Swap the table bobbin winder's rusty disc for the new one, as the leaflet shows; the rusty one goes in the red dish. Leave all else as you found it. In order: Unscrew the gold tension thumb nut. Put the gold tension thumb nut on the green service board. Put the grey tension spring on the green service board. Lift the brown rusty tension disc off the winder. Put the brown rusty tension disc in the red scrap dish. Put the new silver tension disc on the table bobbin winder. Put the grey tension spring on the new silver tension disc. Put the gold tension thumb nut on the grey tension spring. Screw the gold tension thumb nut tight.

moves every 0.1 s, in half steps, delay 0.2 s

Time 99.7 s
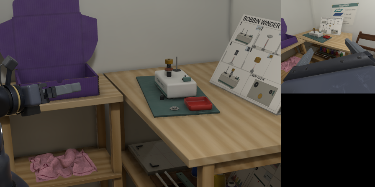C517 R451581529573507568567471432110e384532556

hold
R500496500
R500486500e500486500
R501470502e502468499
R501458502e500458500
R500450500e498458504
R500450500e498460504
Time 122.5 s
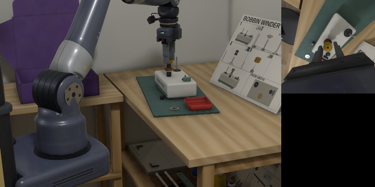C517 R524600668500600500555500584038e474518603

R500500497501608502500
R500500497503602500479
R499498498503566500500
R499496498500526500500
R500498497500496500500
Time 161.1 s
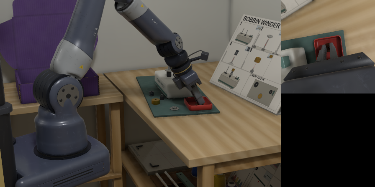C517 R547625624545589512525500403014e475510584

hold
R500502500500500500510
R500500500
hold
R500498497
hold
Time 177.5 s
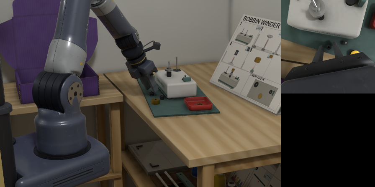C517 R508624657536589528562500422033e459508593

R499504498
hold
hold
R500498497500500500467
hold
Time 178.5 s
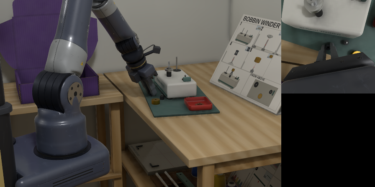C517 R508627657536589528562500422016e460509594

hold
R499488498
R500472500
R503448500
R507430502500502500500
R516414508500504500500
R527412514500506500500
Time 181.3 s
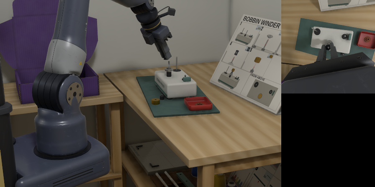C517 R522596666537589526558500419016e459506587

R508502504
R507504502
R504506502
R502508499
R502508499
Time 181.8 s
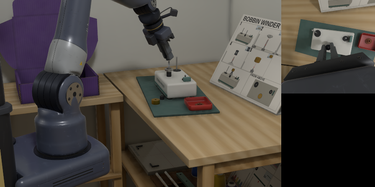C517 R524597667537589526558500419016e460507589

R499510498
R499510498
R499508498
R500508497
R500510497
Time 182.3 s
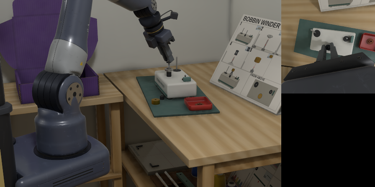C517 R525599668537589526558500419016e461507590

R499510498
R499508498
R499508498
R500510497
R500508497
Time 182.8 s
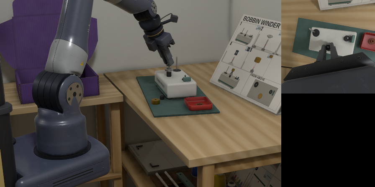C517 R525602668537589526558500419016e462508591

R499506498
R499504498
hold
hold
R499502498500502500517
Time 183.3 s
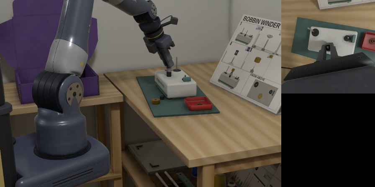C517 R525604668538589526558500419016e462508592

R499500498
hold
R500496497
hold
hold
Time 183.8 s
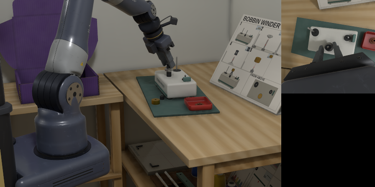C517 R525604668538589526557499418033e462508592

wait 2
R502490499501498502509
R500480497
R499472498500500500500
R496470495
R489478473497502505500
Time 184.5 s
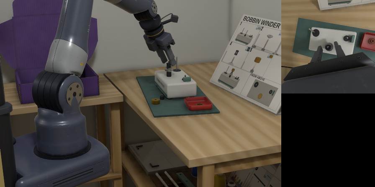C517 R525602667537589527558500419042e462508591

R480492447493502513500
R473518432488504520500
R470538424483506524500
R471548426481506528500
R471550428481506528500
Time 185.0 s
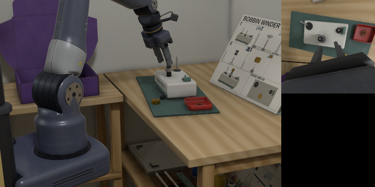C517 R520601656528594519556501417042e459505585

R472554433483506527500
R473556434483504524500
R478554443485504520500
R485544458490504513500
R493530478
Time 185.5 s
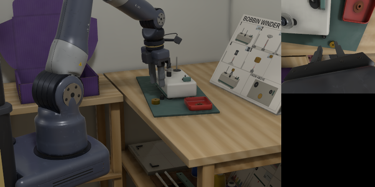C517 R512613639506600505552501414042e463506585

R498518491498500501500
R499510498
R500504500
hold
hold
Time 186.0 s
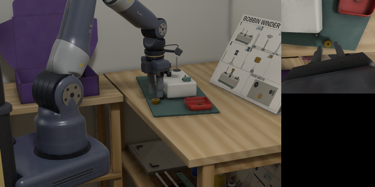C517 R510621634500600500550500414042e466508587

R499506498
R499514498
R500522497
R502526499
R500522500
R499514498
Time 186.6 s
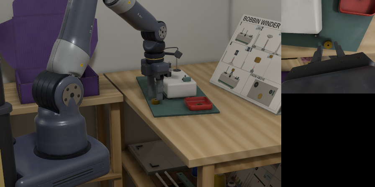C517 R510624634500600500550500414042e467508588

R499508498
R500504497
hold
hold
R500500500500500500460
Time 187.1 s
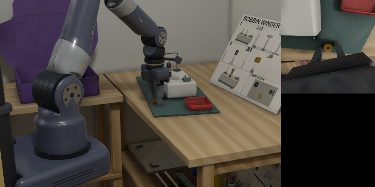C517 R510628634500600500550500414042e469510590

R500500500500500500460
R499498498500500500461
hold
hold
hold
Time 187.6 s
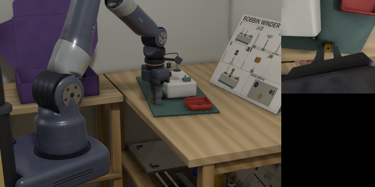C517 R510628634500600500550500414028e469510590

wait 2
R500488500
R501472502
R504452512500498500500
R510438528
R515432544500496500500
R518430555501494502500
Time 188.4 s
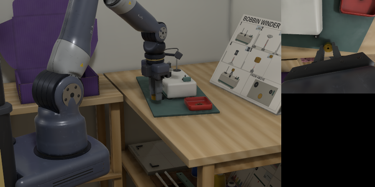C517 R510623635500600500551500414027e467508589

R519434562501494502500
R522436567500494500500
R524440568500494500500
R522444567500494500500
R519458559502496499500
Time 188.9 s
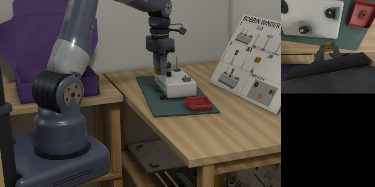C517 R516605651500600500555500416027e467510592

R516472549502496499500
R508492527
R503506507
R500508497
R500506497
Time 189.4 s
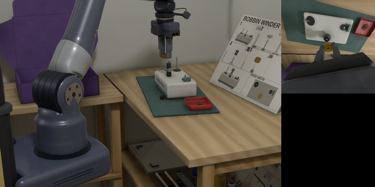C517 R521596665500600500558500419027e471515600

hold
hold
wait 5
R502498499
R504498502
R507498502
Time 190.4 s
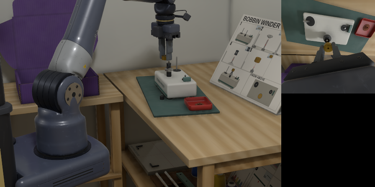C517 R521597665500600500558500419027e472515601

R507498502
R507500502
R507500502
R508500504
R505500503
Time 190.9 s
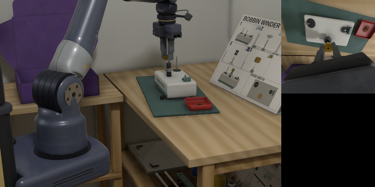C517 R523597666500600500558500419027e473517602

R504502502
R502504499
R500506497
R499506498
R499506498
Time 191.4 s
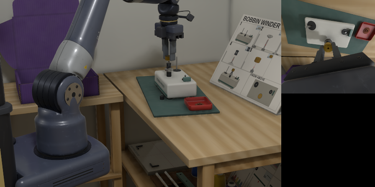C517 R524598667500600500558500419027e474518603

R499504498
R500502497
hold
hold
hold
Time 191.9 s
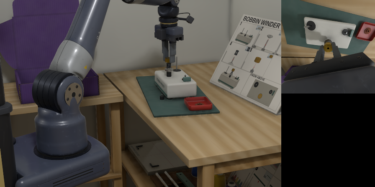C517 R524600667500600500558500419027e474518603

hold
hold
R500500497
R500502497
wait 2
R500498497500500500511
R500498497500500500497
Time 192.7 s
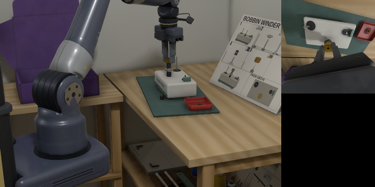C517 R524600667500600500558500419027e474518603

R498498497
R496500495501506502500
R498498494501538502500
R498498494501572502500
R496498495501594502500
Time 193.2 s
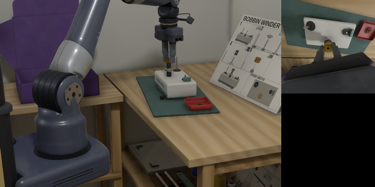C517 R524600667500600500553500416027e474518603

R496498495501606502500
R496498495502610503500
R498498497502610503500
R498498497502612503500
R498498497502612503500
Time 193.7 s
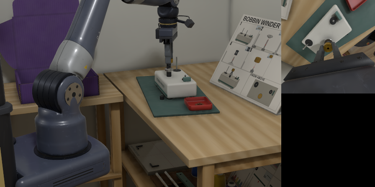C517 R524600667501600500476500403028e474518603

R498498497502612503500
R498498497501610502500
R498498497501612502500
R498498497501612502500
R498498497502612503500
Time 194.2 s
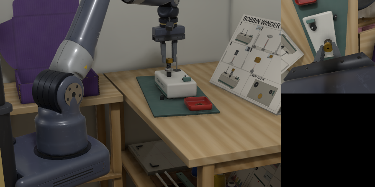C517 R524600667501600500402501482027e474518603

R498498497502610503500
R499498496502612503500
R499498496501612502500
R499498496501612502500
R499498496502612503500
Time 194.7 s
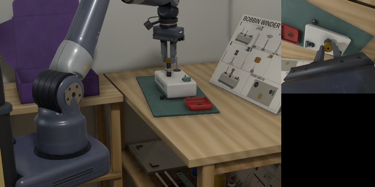C517 R524600667501600500435500576027e474518603

R499498496502610503500
R499498496502612503500
R499498496502612503500
R499498496501612502500
R499498496501612502500
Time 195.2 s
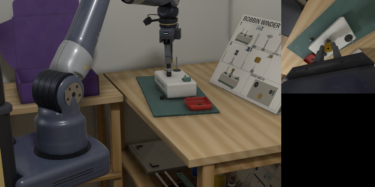C517 R524601667500600500532500595027e474518603

R499498496501612502500
R499498496501612502500
R499498496501612502500
R499498496501610502500
R498498494501604502500
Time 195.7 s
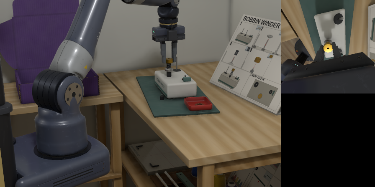C517 R524601667500600500595500530027e474518603

R498498494501566502500
hold
hold
hold
R500498497500500500500
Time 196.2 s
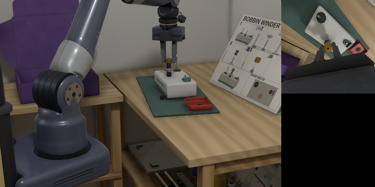C517 R524601667501600500592500462027e474518603

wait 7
R499498496500498500511
R498498494500496500500
R498498497500486500500
R499498498500472500500
R499498498500440500500
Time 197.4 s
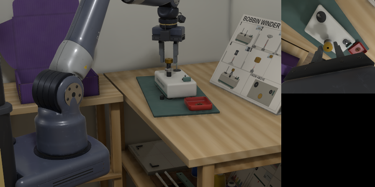C517 R524601667500600500593500464038e474518603

R500498497499408498500
R500498497499392498500
R499498498499392498500
R499498498499392498500
R499498498499390498500
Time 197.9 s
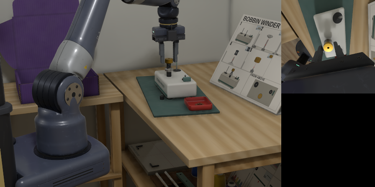C517 R524601667500600500596500527038e474518603

R500500497500390500500
R500500497500390500500
R500498497499392498500
R499498498500392497500
R499498498499388498500
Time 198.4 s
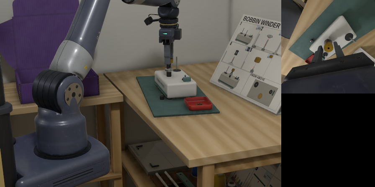C517 R524601667500600500518500598038e474518603

R499498498499390498500
R499498498499390498500
R500498497499390498500
R500498497499390498500
R500500497499392498500
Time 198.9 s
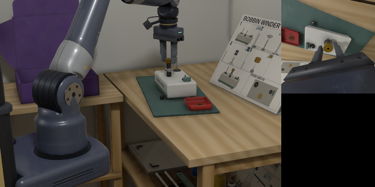C517 R524601667500600500424500565038e474518603

R499498498499390498500
R499498498499390498500
R499498498500390500500
R500498497500390500500
R500498497500392497500
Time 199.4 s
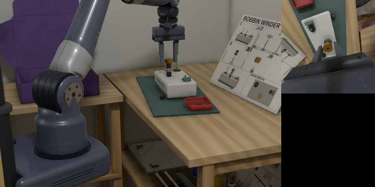C517 R524601667500600500405500469038e474518603

R500500497500390497500
R499498498499390498500
R499498498499392498500
R499498498499392498500
R500498497499398498485
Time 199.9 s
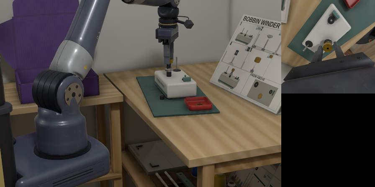C517 R524600667500600500478500403038e474518603

R500498497502436499500
R500500497502474499500
R499498496500504500500
R499500496500528500500
R499500496501562502500
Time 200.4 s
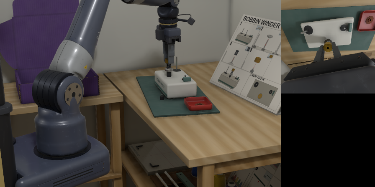C517 R524601667500600500537500407028e474518603

R499500496501594502500
R499500496501608502500
R499500496501610502500
R499500496502610503500
R499500496502612503500
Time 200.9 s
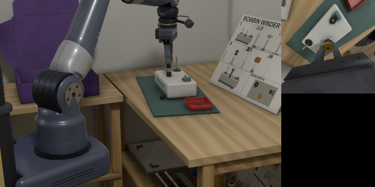C517 R524601667501600500475500403027e474518603

R499500496501612502500
R499500496501614502500
R499500496501612502500
R498500494502612503500
R498500494502612503500
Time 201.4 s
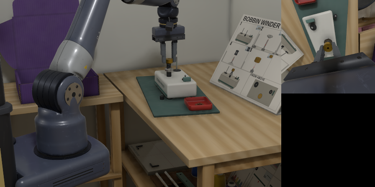C517 R524601668501600500404501472027e474518603

R498500494500612503500
R498500494500614503500
R498500494501614504500
R498500494502612503500
R496498495502612503500
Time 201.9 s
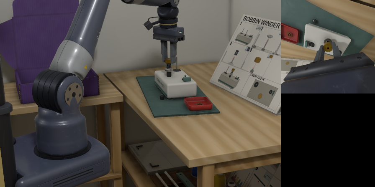C517 R524601667501600500435501576027e474518603

R496498495502610503500
R496498495502610503500
R498498497502612503500
R498498497502614503500
R498498497502612503500
